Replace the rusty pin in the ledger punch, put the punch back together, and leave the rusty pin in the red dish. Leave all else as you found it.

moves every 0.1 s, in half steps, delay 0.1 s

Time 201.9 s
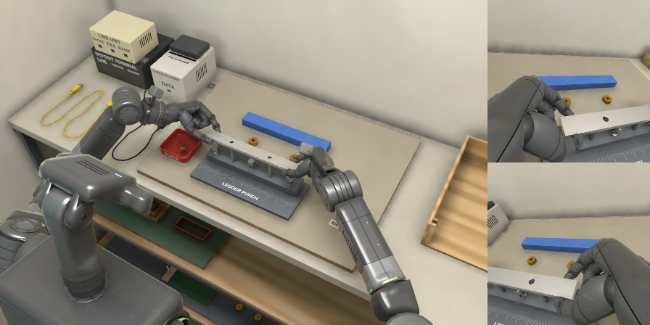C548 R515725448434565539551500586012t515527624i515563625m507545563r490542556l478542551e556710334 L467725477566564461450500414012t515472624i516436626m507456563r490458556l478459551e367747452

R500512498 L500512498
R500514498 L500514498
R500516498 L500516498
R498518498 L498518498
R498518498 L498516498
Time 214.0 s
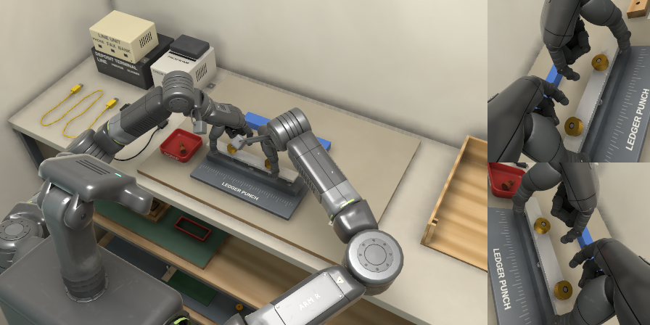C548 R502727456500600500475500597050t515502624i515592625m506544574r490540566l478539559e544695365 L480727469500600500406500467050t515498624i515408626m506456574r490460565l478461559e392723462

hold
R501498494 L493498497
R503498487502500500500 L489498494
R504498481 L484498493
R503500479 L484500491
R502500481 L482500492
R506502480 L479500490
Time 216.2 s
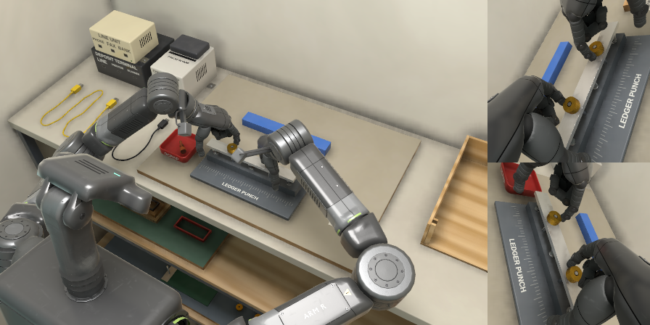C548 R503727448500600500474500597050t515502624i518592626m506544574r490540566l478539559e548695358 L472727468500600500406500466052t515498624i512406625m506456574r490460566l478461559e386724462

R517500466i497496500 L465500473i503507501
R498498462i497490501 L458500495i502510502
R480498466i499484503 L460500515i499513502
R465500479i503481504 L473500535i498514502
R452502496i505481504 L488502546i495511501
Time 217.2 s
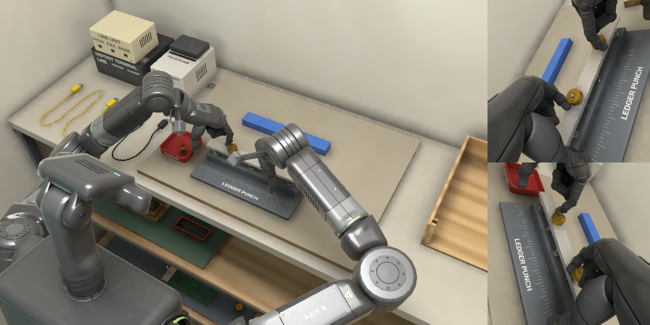C548 R501727447500600500475500597045t515502624i518582626m506544574r490540566l478539559e548695358 L470727470500600500406500467046t515498624i513416626m506456574r490460566l478461559e385725462

R538500498i498510499 L504500454i500493499
R534500478i497504499 L484500456i502500500
R519500465i497498500 L467498470i503506501
R498500462i497492501 L457498493i503511502
R480498466i500486503 L458498515i501516503
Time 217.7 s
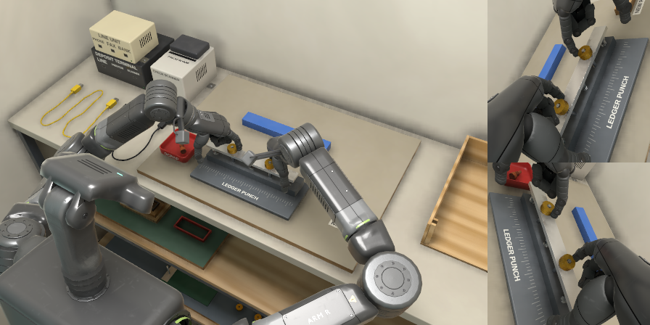C548 R508728445500600500475500597056t515502624i514604623m506544574r490540566l478539559e550696354 L470728463500600500406500467056t515498624i514396623m506456574r490460566l478461559e384726462

R465498479i504483504 L470500533i498518503
R454500496i504484503 L486502546i496518502
R450500513i505483503 L502504547i492513501
R452502525498488502500i506483503 L515506540i489507500
R462504533i506486502 L522508526i487501500
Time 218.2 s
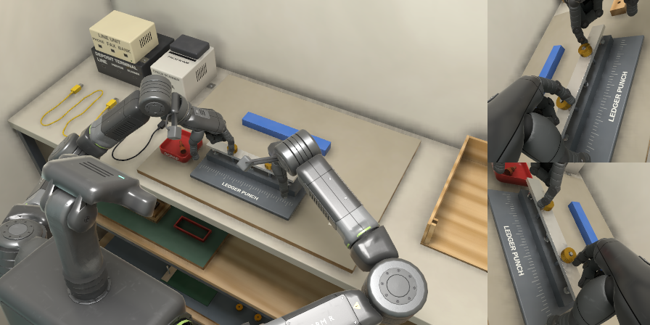C548 R508727443501600501482499598052t515502624i511595624m506544574r490540566l478539559e550695353 L469727465501600499404501472046t515497624i526417626m506456574r490460566l478461559e382726462

R475504534i507489501 L525508513i486493499
R478506521 L515508511i486486499
R485504507i507491501 Li487479498
Li487475498
Ri501494501 Li486472497
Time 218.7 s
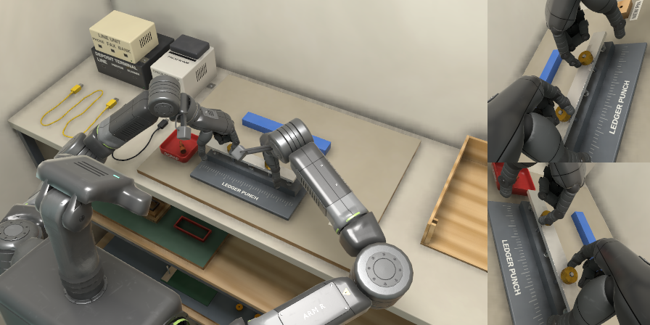C548 R503727449500600501477499597048t515502624i518588626m506544574r490540566l478539559e547696359 L473727464501600499404501471040t515497624i518428626m506456574r490460566l478461559e387725462

Ri501494501 Li484471495
Ri501495500 Li491490496
Ri500497500 Li501504501
Ri499499500 L499496494i504510502
Ri498499500 L500494498i504510502
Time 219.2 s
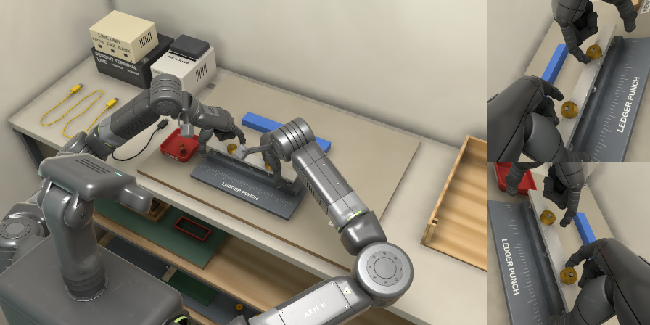C548 R504727450500600500475500597048t515502624i519588626m506544574r490540566l478539559e548696359 L473728467500600500406500467054t515498624i511400624m506456574r490460566l478461559e387725462

Ri498499500 L500490498i503505501
L500486498
Ri497499500 L500482498
Ri497499499 L500478498
Ri497499499 L500476498
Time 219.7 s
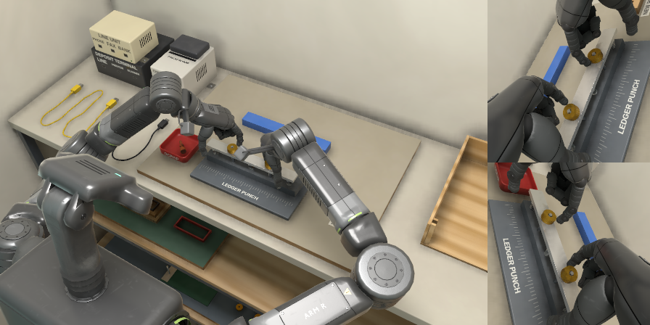C548 R504727449500600500475500597049t515502624i517590626m506544574r490540566l478539559e548696359 L473724467500600500406500467050t515498624i514408625m506456574r490460566l478461559e388723462

Ri497499499 L500472498
L500476498
hold
hold
Ri500498501
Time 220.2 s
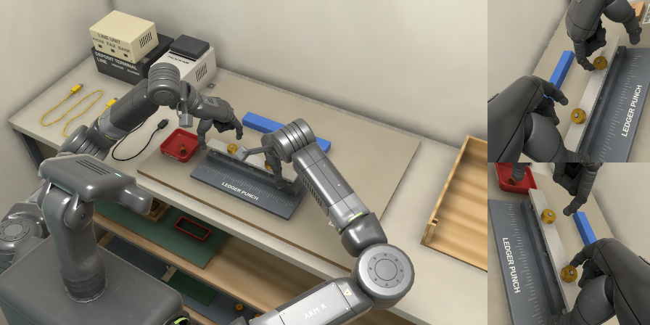C548 R504727449500600500476500597050t515502624i513591625m506544574r490540566l478539559e548696359 L473720467500600500406500467050t515498624i514408625m506456574r490460566l478461559e390720462

hold
R501500496 L500502498
R510500490i501499500e507496484 L504516499
R520500479 L508530500
R522500470i501497500 L508538500
R515500464i501493501 L502534498500500500500
R498500462i502489502 L488522482
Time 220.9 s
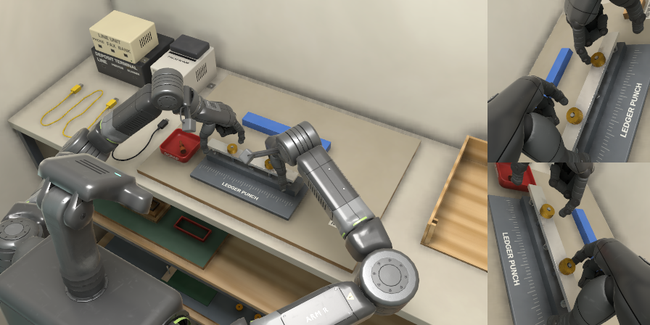C548 R508728446500600501476499597054t515502624i513600623m506544574r490540566l478539559e550696354 L475726468500600500406500467050t515498624i514408625m506456574r490460566l478461559e389724462

R478500466i503486503 L474508467
R463500480i505487503 L464500467
R452500496i505490502 L457500481i501502500
R463502518i504498500 L455500502i500505501
R482502531i501502500 L462500521i498508501
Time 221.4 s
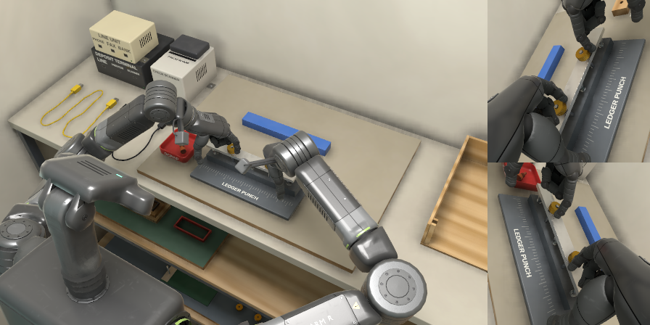C548 R503727442500600501476499597047t515502624i516584626m506544574r490540566l478539559e550696354 L469727462500600500405500468053t515498624i518403625m506456574r490460566l478461559e382726462

R504502536i499506499 L478502538i496509501
R516500537i498509499 L494504546i494506500
R521500528i497512499 L518502537
Ri497508499 L535500519i499499500
Ri498503499 L542498495i500497500
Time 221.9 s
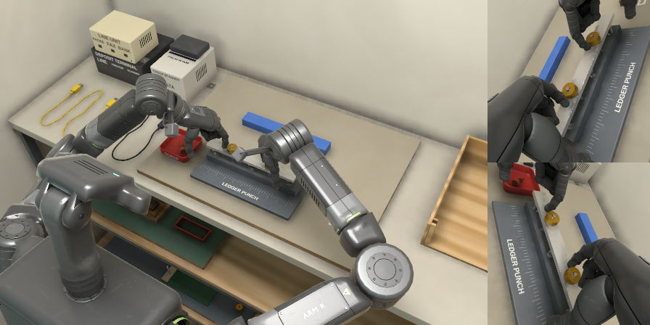C548 R503728449500600500475500597050t515502624i516591626m506544574r490540566l478539559e548696359 L466728469500600500406500467048t515498624i514412626m506456574r490460566l478461559e380726462

Ri499499500 L538498477i501496500
Ri500498500 L525498476
hold
Li501500500
R498500500i500499500 Li500501500
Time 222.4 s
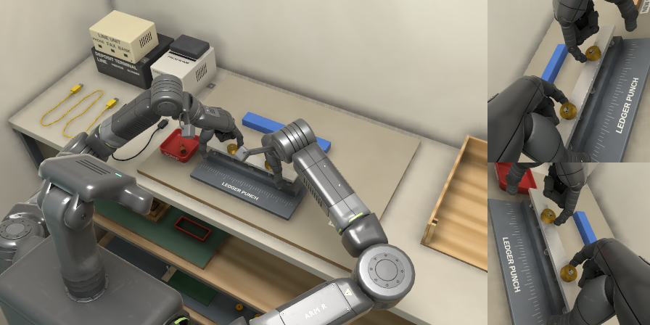C548 R504728449500600500476500597051t515502624i515592625m506544574r490540566l478539559e548696359 L473728467500600500406500467051t515498624i515408626m506456574r490460566l478461559e387725462

hold
R505500493 L496500491
R515500484 L489500478
R521500475e512498473 L479500472i500502500
R519500467i500496501e515496466 L468498474e472500502
R506498464i500492502 L461498488i500508501
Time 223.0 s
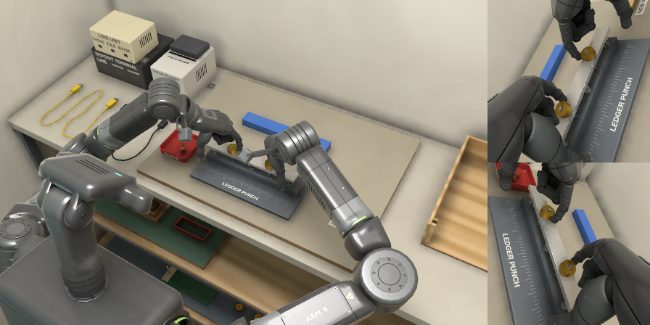C548 R507728447500600500475499597053t515502624i515598624m506544574r490540566l478539559e549696356 L472728464500600500406500467053t515498624i515402624m506456574r490460566l478461559e386726462

R488498464i502488502 L459498507i499512501
R470500474i504486503 L465498528i498513501
R457500491i505488502 L481500543i496514501
R455502510i505493501 L498502548
R474502528i502501500 L522504536i496500500
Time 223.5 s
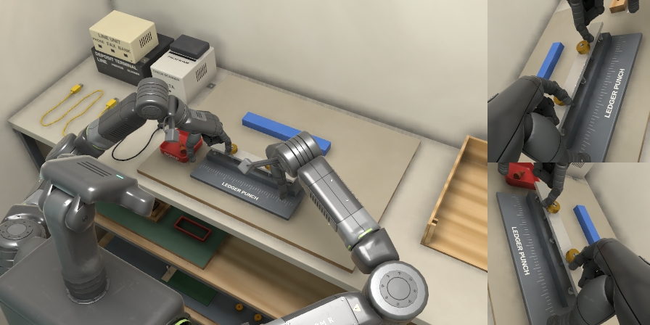C548 R503727441500600501476499597047t515502624i515585626m506544574r490540566l478539559e550696354 L465727467500600500405500468047t515498624i517416626m506456574r490460566l478461559e380726462

R496500530i500505500 L537500508i498495500
R512500526i499508499 L536498488i499494500
R524500517i498508499 L524498470i500491499
R536500504i497508499 L511500459i502493499
R535500490i497503499 L494498456i503498500
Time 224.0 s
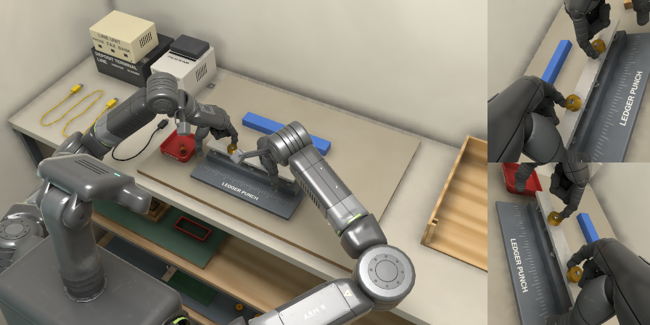C548 R503728448500600500475500597050t515502624i518591626m506544574r490540566l478539559e548696358 L471728469500600500406500466050t515498624i512408625m506456574r490460566l478461559e385725462

R525498482i496498500 L474498465i504503501
R516490478i497494500 L462498484i503508502
R518476471i499491501 L458500505i501512502
R517474474i501490501 L465500518i499514502
R509484486i502495501 L474502520i495517502
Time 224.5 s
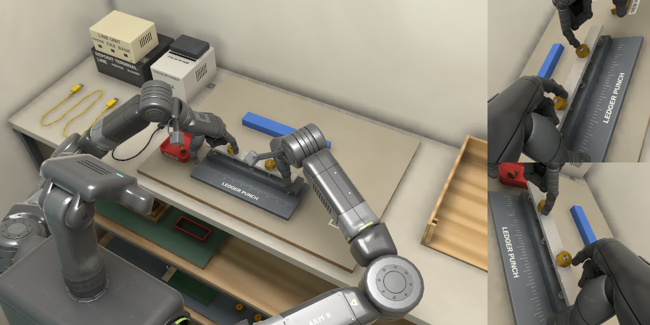C548 R510725443500600501476499597051t515502624i513593625m506544574r490540566l478539559e551696351 L467727463500600500405500469056t515498624i522397623m506456574r490460566l478461559e381726462

R500496498i501499501 L481494527i493517502
Ri501501501 L483480534i491520502
R485500518 L502474538i489522502
R467498546e479486546 L536476535i486522501
R455498565 L558480530i484519500
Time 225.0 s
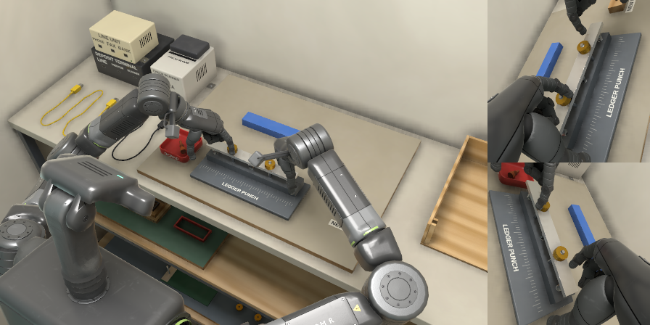C548 R511724443499600500476499597050t515502624i515591626m506544574r490540566l478539559e551696352 L467726465498600498404498472052t515498624i528405626m506456574r490460566l478461559e382725462

R457500565 L563486527i485511498
R469502546 L546490525i487500498
R485502524 L523498521i489492498
L507500503i499487500
R499498496 Li501487500
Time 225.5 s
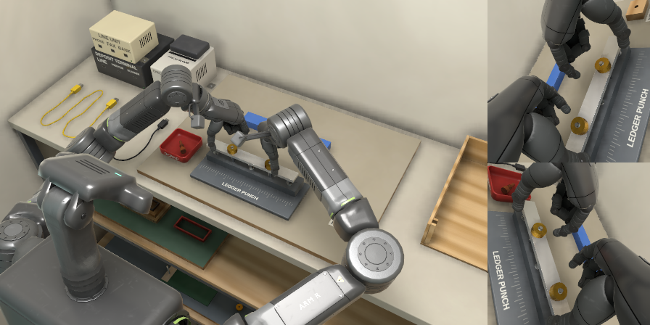C548 R502724456500600500475500597050t515502624i515591626m506544574r490540566l478539559e544694365 L479724470499600499405499468044t515497624i513421625m506456574r490460566l478461559e393721462

Li502490500
hold
hold
R500500498 Lt500501500i500499500
Lt500504500i500496500
Lt500509500i500491499
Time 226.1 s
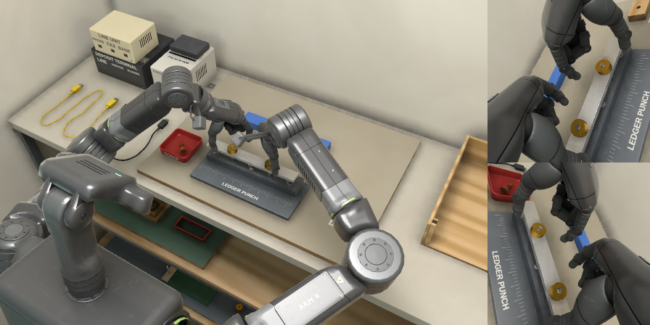C548 R503724456500600500476500597050t515502624i515591626m506544574r490540566l478539559e544694365 L479724469500600500406500467050t515498624i515409625m506456574r490460566l478461559e393721462

Lt500512499i500488498
Lt500511499i500490499
hold
hold
hold
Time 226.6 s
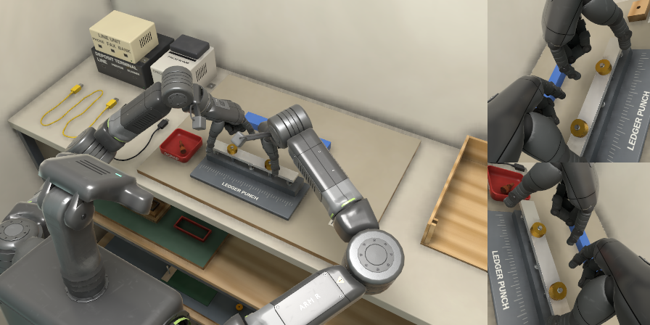C548 R503724456500600500476500597050t515502624i515591626m506544574r490540566l478539559e545694365 L479724469500600500406500467072t515512623i515395624m506456574r490460566l478461559e393721462

hold
hold
Rt500499500i500502500
Rt500495500i500506500
Rt500490500i500511499
Rt500488499i500512498
Rt501490498i501508498
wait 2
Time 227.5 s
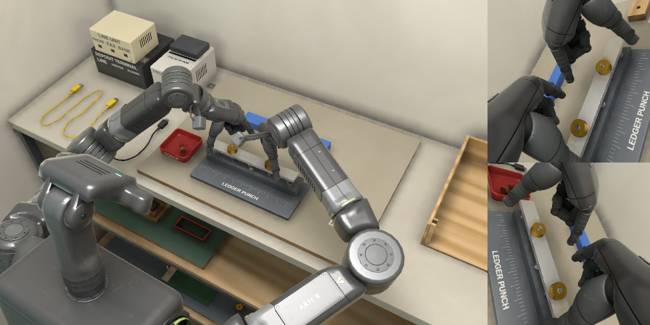C548 R503724456500600500476500597069t515489623i515604624m506544574r490540566l478539559e544694364 L479724469500600500406500467072t515512623i515395624m506456574r490460566l478461559e393721462

Rt500499500
hold
Rt500503501i500499500 Lt500497501i500502501
R500500498500476500500t500512502i500494501 L500500498500476500500t500489502i500512502
R500500498500436500500t500512501i500489500 L500500498500438502500t500485501i500517498
R500500498500406500500t500513500 L500500498500406502500t500487499
R500500500500392500500t500510495 L499498496500392500500t500490495i500510490e535452500
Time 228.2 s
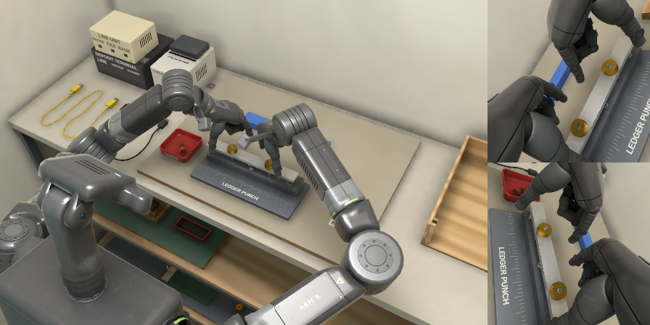C548 R503724455500600500451500587054t515499625i516592627m506544574r490540566l478539559e543698367 L479724469499600500418499443052t515500625i515410624m506456574r490460566l478461559e396720461

R498502498502408500500t500511489i500494491 L500500498502408500500t500491489i501510484e523434503
R497508497502446500500t500512483i500489483 L498506500502448500500t501489484i502511487e507448503
R499516496t500509486i500489483 L498516500502480500500t501490486i502510492
R500522498t501511492i501490490 L498524498t501489491i501510498e488498503
R500528498t501511497i501490497 L500528498t501489497i501511500e486502503
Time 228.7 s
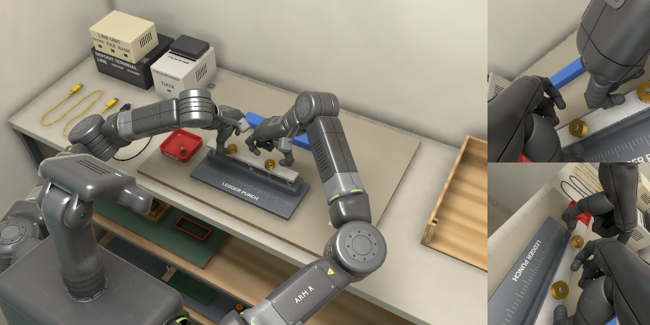C548 R503725455500600500414500551031t516515609i516579611m506544574r490540566l478539559e539701374 L479725469500600500457500410030t516485609i516424608m506456574r490460566l478461559e399711462

R500528498t501511499i501489500 L498528498t501489499i501512500e490506502
R500524498t501509500i502488500 L500524498t501491500i501511500
R500518498i502488500 L500518498i501506500
R500510498i501494500 L499512496t500499500i500502499
R500506498t499497499i500496497 Lt500496497i502512494m500500499r500500499l501500499
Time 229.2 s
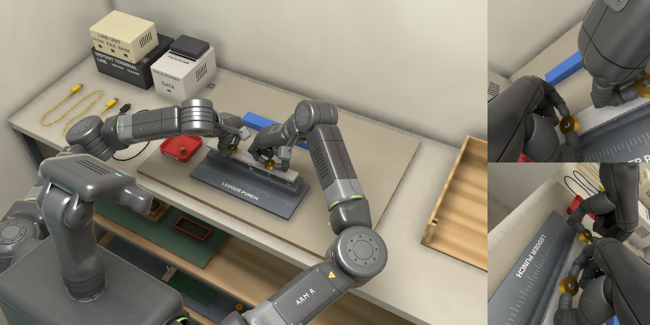C548 R502731455500600500414500551011t517528607i518564609m506544574r490540566l478539559e540704373 L480731470500600501457501410011t517473607i518437609m506456574r490460566l478461559e397713462

Rt501509494i503485490m500500497r500500498l501500498 Lt502485492i505522486m500500497r500500497l501500497
Rt502520489i505476483r500500497 L497506497t503475486i507529478
Rt503525487i506474481m500500497l501500497 Lm500500497r500500497
Rt503526486i505472480m500500497r500500497 Lt503472484i507532477m500500497r500500497l501500498
R502502498500508500500t503528484i506469479m500500497r500500497l500500498 L500506498498508500500m500500497l501499498
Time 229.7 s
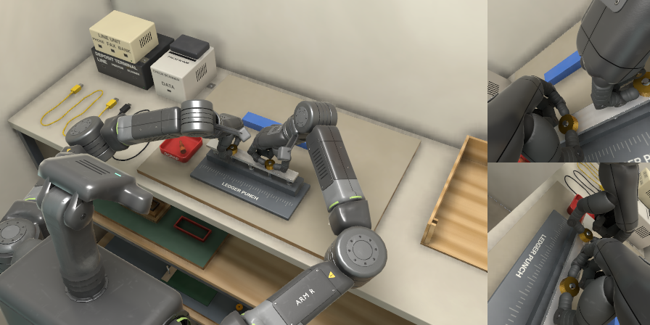C548 R502732455500600500414500551011t518528606i518564608m506544571r490540563l479539557e540704373 L479732470500600501457501410011t517472606i518436608m506456571r490460562l479461556e397713462

R502502498500524500500i507469478m500500497l500500498 L500506498498524500500t503473484m500500497r500500497l500499498
R502504498500538500500m500500497r500500497l500500498 L500506498500538500500i507532476m500500497r500499497l500500498
R500504498500544500500e520488471 L502506498500546502500
R500504498500544500500i507468477m500500497r500501497l500501498 L502506498500548502500m500500497r500499497l500499498
R500504500500544500500 L502506498500548500500
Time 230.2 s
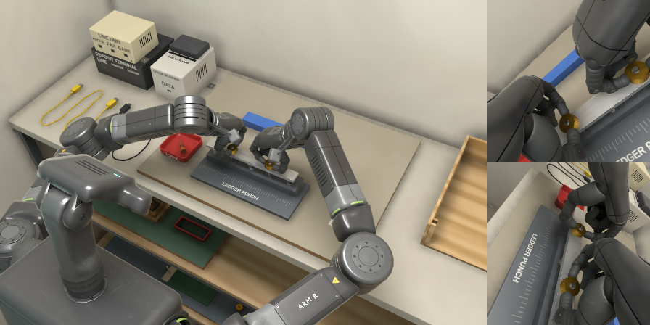C548 R502732455500600501429500570010t516529607i518565608m506544567r490540559l479540554e543702368 L479731470499600500436500423010t520471607i517436609m506456566r490459558l479460553e391714463

R502504500498546500500t505527483m501500497l500501498 L501506496500548500500
R502504500500546500500r500501498l500501498 L501506496500548500500m500499498r500499499l500499499
R502504500500546500500 L501506496498548500500
R504504501500546500500m500501499r499501499l500501499 L501506496498548500500
R504504501500548500500 L501506494500550500500t497474483i508533475r499499499
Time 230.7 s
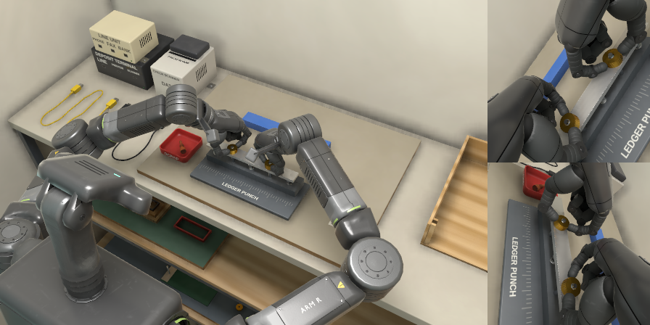C548 R502732455500600500459499591010t512529607i519565609m507544563r490541556l478541551e545699364 L479731470500600500412500453010t523471607i517436609m507455563r490458556l478458551e386716463

R504504501500546498500t510527482r499502500e499474496 L501506494500550500500
R506504501500540498500 L501506494500542500500
hold
R508504500500512500500 L499506496500510500500
Lt494476484
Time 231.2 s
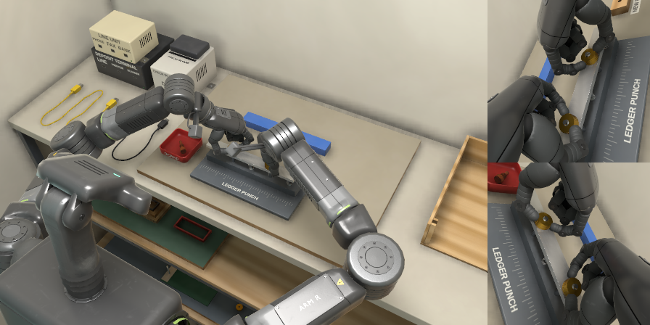C548 R502732455500600501485499599009t509530607i519564608m507545563r489543556l478542551e545696364 L479732470500600500402500480009t525470606i517436609m507455563r490457556l478458551e386717463

Rt514527481
R500500500500500500500 L500500500500500500500
hold
hold
Lt493476484i508533474
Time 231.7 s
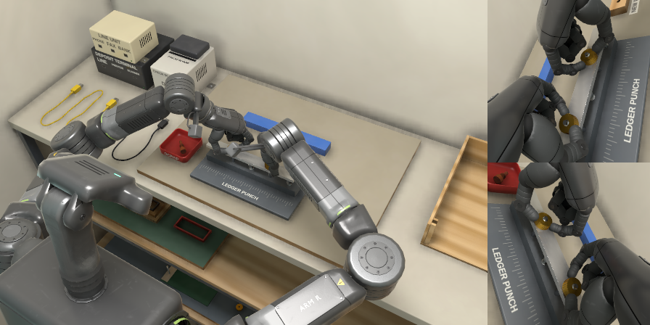C548 R502732455500600501484499599009t510530607i519565609m507545563r489543556l478542551e545696364 L479731470499600500402500480009t525470606i517436609m507455563r490457556l478458551e386717463

R500500498500500500500 L500500498500500500500
Rt515527481
hold
Lt492476483i507533473
hold
R500502500498500500500t509516492i502481490 L500502500500498500500t495486493i504520489
R504504501498494498500t499500500i500499500 L498506498500490498500t501500500i500501500
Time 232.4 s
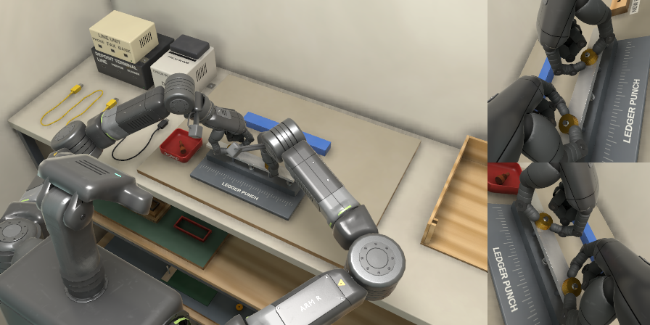C548 R502732455500600501483499599009t511530607i519565609m507545563r489543556l478542551e545696364 L479731469499600500402499479009t524470607i518436609m507455563r490457556l478458551e386717463

R508504500498486498500t500499500i501501500 L498506498500484498500t501501500i500499500
R510504500500484500500t499499500i501502500 L498508498500480500500t501502500i500498500
R506502501500484500500t499498499i500503500 L500504498500482500500t500503500i500498500
R500496500500486500500t499497500i500503500 L500496498500486500500t499503500i499497500
R498488498500490500500t501491499i499508499m500499504r500498503l500499503 L498490498500490500500t496508500i498491499m500501504r500500503l501502502
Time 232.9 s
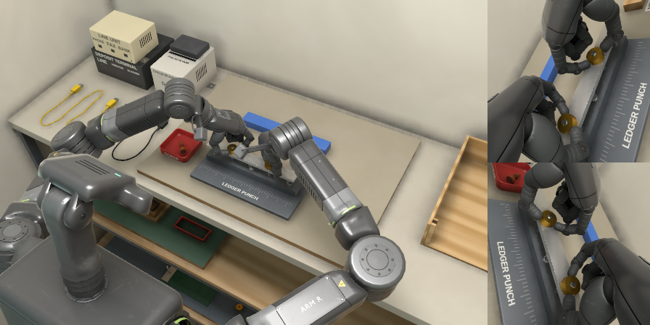C548 R503732455500600500472500596012t511528608i519567609m507545563r489543556l478542551e545698364 L480732469500600500406500467012t525472607i518434609m507455563r490457556l478458551e386717463

R497480497t502488500i498512499m500498507r500499503 L498480498t493512501i498487499m500502507r500501504l500501503
R502462500t501485507i496515507m500499509r500498506l501498506 L500464500t494516507i498485506m500502508r500502507l501502506
R505440503t501486514i497516516l501499503 L501442504t496515513i499484515m500500506
R517438511502508510500t499487516i498513516m499501504r500500504l500500503 L502440516492494493500t497514516i499490516m500499504r500500504l500500503
R533458519502524526500t503492510m499500502r500500502l500500502 L500456537480482484500t499508511m500499503r500500502l500500502
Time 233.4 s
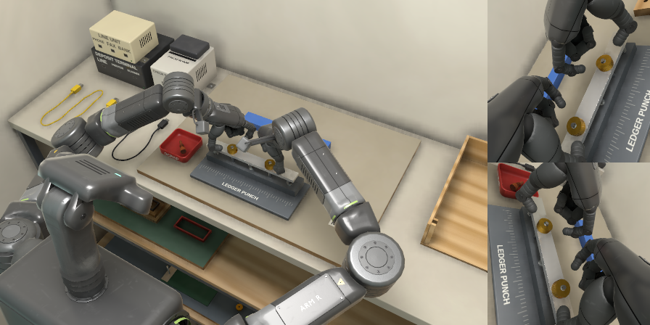C548 R503723456499600500469499595041t513509617i515588621m507543572r490541562l478540556e544694365 L480723470500600500407500462041t517491616i515413619m507457572r490459563l479461557e388712464

R549484528503538542500t503495504i500501502m500500502r500500502e511516485 L500480557470472474500t500505505i500498503r500500502l500500502
R557500534505544548500t502498501e514526480 L501498569464468469500t499502501
R559506536507544548500t502499501r500500502l501500501 L502506573462466466500t500501500r500500502
R559508534507544548500t500499500 L502510573462464466500t499501500
R561510536505544548500r500499501l501500501 L502510573462464466500t499500500
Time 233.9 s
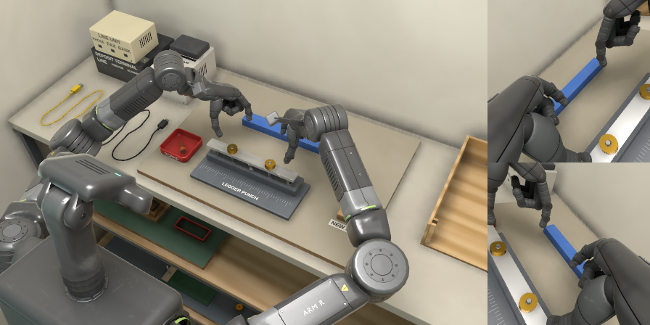C548 R515720464465593510503491600050t515502625i515591625m507544574r490541565l478540558e547700361 L481720485527593475421506440050t516498624i515409625m506456574r490459566l478461559e384719463

R561510536505544548500t499500500l500499501 L502510571462464467500
R559512534507546550500 L503514571462464467500
R554516533507544548500 L505518567464464467500
R551528536505538542500 L510532561469472472500e502532491
R546546543503526530500 L515552560482482482500
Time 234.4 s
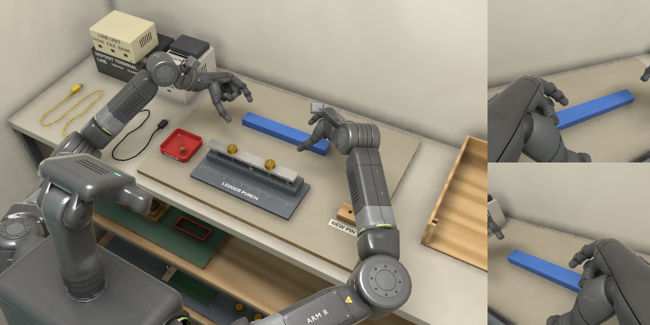C548 R527722473440574530539495592050t515502625i515591625m507544574r490540566l478539560e548708360 L484722500557573462442503419050t515498624i515409625m506456574r490459566l478460559e383726462

R539564545502516516500e482532531 L520566555
R532572542e475532536 L520570545
R524568534e475530536 L517562531500498500500
R514554526 L513548522
R507536515 L509532514
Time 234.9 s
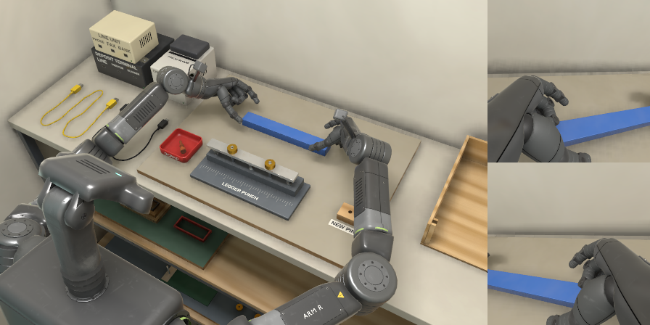C548 R537736484434564539551501586050t515502625i515591625m507544574r490540566l478539560e543716367 L488737513565564460448500414050t515498624i515409625m506456574r490459566l478460559e389730460

R504514507 L503514505
L500502500
hold
R498500498
hold
